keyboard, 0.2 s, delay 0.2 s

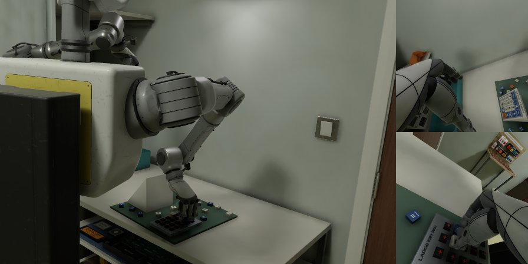R -2 581 1236, 0 100 0, 62 0 -78, 0, tips 18 42 121, 20 58 122, 7 47 73, -11 44 65. L -253 130 1416, 0 100 0, -32 0 -95, 104, tips 9 10 133, 25 -112 135, 6 -113 135, -11 -113 131. Base. Camera 621, 1 20 98, 100 -7 0

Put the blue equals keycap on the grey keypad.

R> d15 r5 w19 e4 z13 middle 0 0 1 L> a1 r1 s1
